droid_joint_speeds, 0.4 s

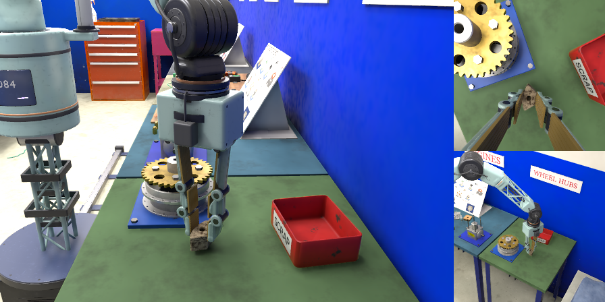R joints -38 69 66 0 45 -114, 807 608 50, 0 0 -100, 47 88 0, 31. Torso joints 274. Camera 1397 609 425, -93 6 -37, 6 100 1

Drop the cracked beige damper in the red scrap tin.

[-0.12, 0.00, -0.29, 0.01, 0.25, 0.44, 1.00, 0.000]
